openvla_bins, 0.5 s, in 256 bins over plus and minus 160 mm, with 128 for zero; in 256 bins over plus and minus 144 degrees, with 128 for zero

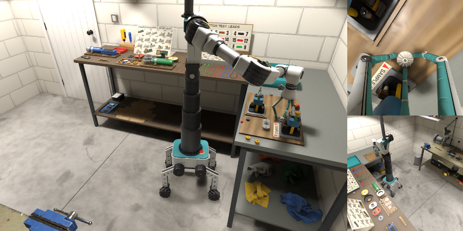R 667 15 1402, 2 84 54, 98 9 -17, 49, tips 0 -31 199, 27 16 199, -26 15 199. Base. Camera 1658, -2 -84 -54

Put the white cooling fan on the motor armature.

127 122 124 128 128 128 44 128 137 126 116 121 125 140 121 125 128 128 128
